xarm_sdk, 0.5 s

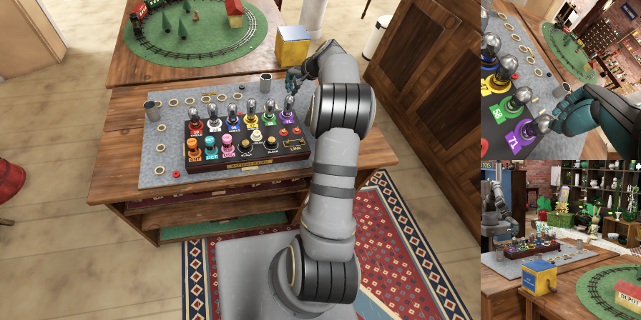R 628 -125 183, 0 0 -100, 96 27 0, 9, tips 13 29 105, 18 50 106, 3 51 105. Base. Head -9 56. Camera 11 147 725, 55 -8 -83, -15 -99 0
arm.set_servo_cartesian([627.6, -125.2, 182.8, -179.8, 0.0, 105.5])
arm.set_gripper_position(93)
arm.move_thumb(12.7, 28.7, 104.7)
arm.move_index(17.9, 49.7, 105.7)
arm.move_middle(3.4, 50.5, 105.2)
base.move(0.0, 0.0, 0.0)
head.move(-8.6, 56.2)

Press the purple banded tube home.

arm.set_servo_cartesian([628.6, -125.9, 175.1, -180.2, 0.1, 105.0])
arm.set_gripper_position(90)
arm.move_thumb(12.8, 28.8, 104.8)
arm.move_index(17.9, 49.6, 105.8)
arm.move_middle(3.4, 50.5, 105.3)
base.move(0.0, -0.1, 0.0)
